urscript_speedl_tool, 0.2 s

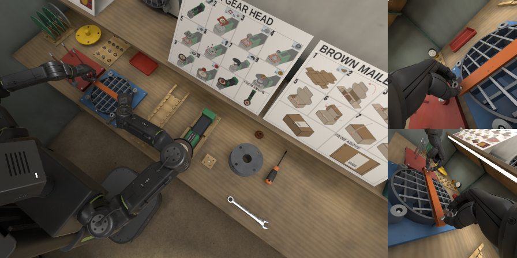R -324 921 474, -9 94 33, -25 -34 91, 10, tips 13 26 105, 20 48 105, 5 50 105, -8 36 47, -18 35 43. L -515 932 617, 3 100 3, -57 4 -82, 11, tips 13 -27 104, 20 -50 106, 6 -50 105, -9 -36 47, -18 -35 43. Base. Camera 1013, 2 94 34, 100 -2 0

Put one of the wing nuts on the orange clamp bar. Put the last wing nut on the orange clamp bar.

speedl(in_tool([0.000, 0.000, 0.000, 0.00, 0.00, 0.00]), a=5) # right
rq_move(255) # right
set_thumb([0.000, 0.000, 0.000]) # right
set_index([0.000, 0.000, 0.000]) # right
set_middle([0.000, 0.000, 0.000]) # right
set_ring([0.000, 0.000, 0.000]) # right
set_little([0.000, 0.000, 0.000]) # right
speedl(in_tool([0.000, 0.004, 0.021, 0.00, 0.00, 0.00]), a=5) # left
rq_move(255) # left
set_thumb([0.000, 0.000, 0.000]) # left
set_index([0.000, 0.000, 0.000]) # left
set_middle([0.000, 0.000, 0.000]) # left
set_ring([0.000, 0.000, 0.000]) # left
set_little([0.000, 0.000, 0.000]) # left
set_base([0.000, 0.000, 0.00])
